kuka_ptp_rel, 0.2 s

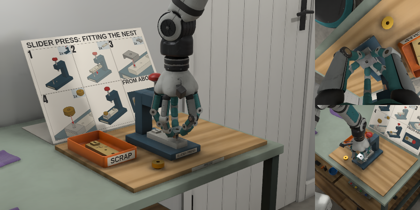R joints 9 45 104 0 31 16, 574 -84 77, 0 0 -100, 91 -43 0, 32, tips 0 -25 144, 27 -9 146, 13 19 144, -14 19 144, -28 -10 146. Torso joints 748. Base. Camera 120 996 475, 41 -87 -28, -91 -42 -1

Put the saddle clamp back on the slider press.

PTP_REL {A1 0.29, A2 0.50, A3 -0.11, A4 1.32, A5 -0.45, A6 -1.40}
GRIP(16.7)
